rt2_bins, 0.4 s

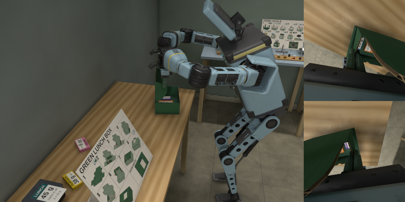R 536 -89 194, 1 -1 -100, -1 -100 1, 2. L 533 122 198, 1 0 -100, 5 -100 0, 2. Base. Camera 545 1534 904, 4 -87 -50, -100 -4 -2

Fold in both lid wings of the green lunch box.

0 112 128 116 130 87 126 255 111 128 115 128 88 132 255 128 128 128
